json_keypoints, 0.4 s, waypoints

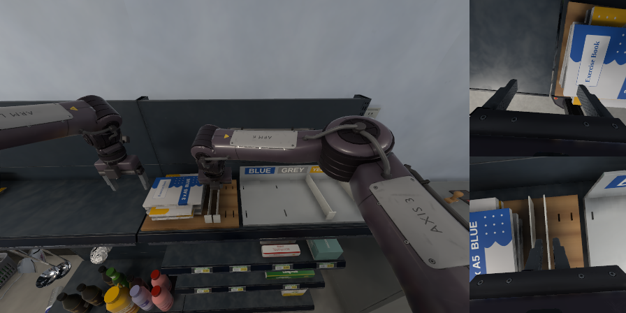R 593 47 1138, 42 -1 -91, -1 -100 0, 16. L 558 354 1182, 0 0 -100, 0 -100 0, 100. Base. Camera 146 -2 1595, 81 -4 -58, -4 -100 0
{"right": {"points": [541.6, 47.4, 1246.8, 592.6, 64.6, 1138.1, 592.4, 28.6, 1138.2]}, "left": {"points": [558.0, 354.2, 1301.6, 558.0, 293.8, 1181.8, 557.7, 413.8, 1181.4]}, "base": [0.0, 0.0, 0.000]}

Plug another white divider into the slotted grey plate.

{"right": {"points": [545.3, 48.4, 1195.3, 596.2, 65.8, 1086.5, 595.9, 29.8, 1086.6]}, "left": {"points": [558.1, 354.7, 1301.5, 557.9, 294.3, 1181.7, 557.6, 414.3, 1181.3]}}
